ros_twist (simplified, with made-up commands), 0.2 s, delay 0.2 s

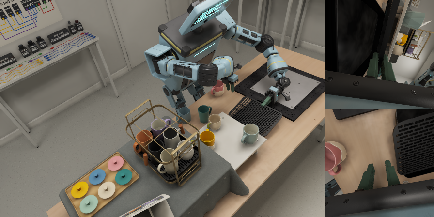R 297 73 156, 12 8 -99, 99 -1 12, 25. L 497 153 79, 3 -98 -21, 0 -21 98, 9. Base. Camera 1071 -899 1237, -63 36 -69, 62 77 -16

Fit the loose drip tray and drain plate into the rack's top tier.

right_twist: {linear: {x: 0.000, y: 0.000, z: 0.000}, angular: {x: 0.00, y: 0.00, z: 0.00}}
right_gripper: {position: 0.025}
left_twist: {linear: {x: 0.000, y: 0.045, z: 0.086}, angular: {x: 0.00, y: 0.00, z: 0.00}}
left_gripper: {position: 0.000}
cmd_vel: {linear: {x: 0.000, y: 0.000}, angular: {z: 0.00}}
